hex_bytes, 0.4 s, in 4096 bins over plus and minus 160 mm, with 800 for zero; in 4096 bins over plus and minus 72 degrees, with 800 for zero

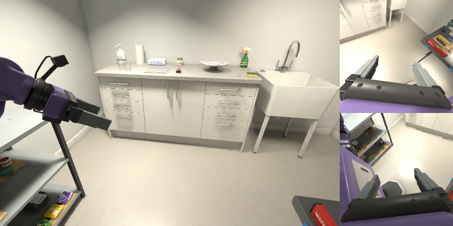R 196 248 47, -50 68 54, 77 6 64, 94. L -192 218 391, 65 62 44, 58 -4 -81, 94. Base. Head 26 28. Camera 601, 0 47 88, 100 0 0

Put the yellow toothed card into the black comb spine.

800800800800800800000800800800800800800000E56800800800800
